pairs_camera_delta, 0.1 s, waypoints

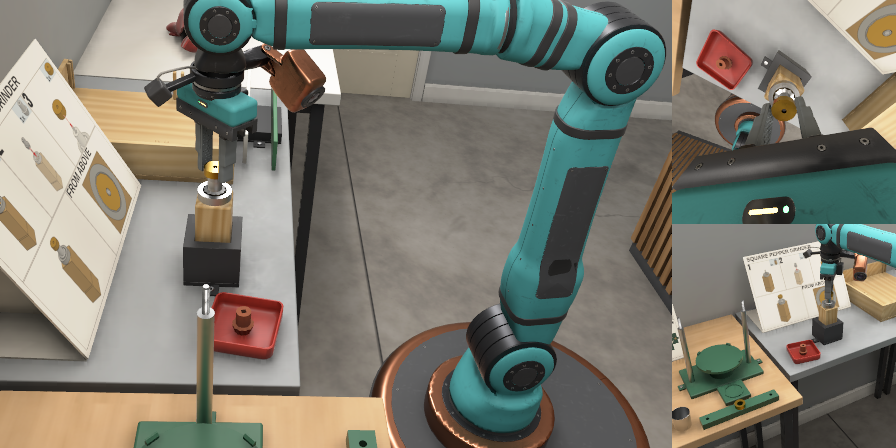R -171 -81 1002, -12 81 58, -76 -45 47, 32. Camera 724, 12 -81 -58

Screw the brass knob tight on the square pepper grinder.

position x=+0 y=+1 z=+0 rotation rx=-0.2 ry=+0.2 rz=+0.0 grip=+40
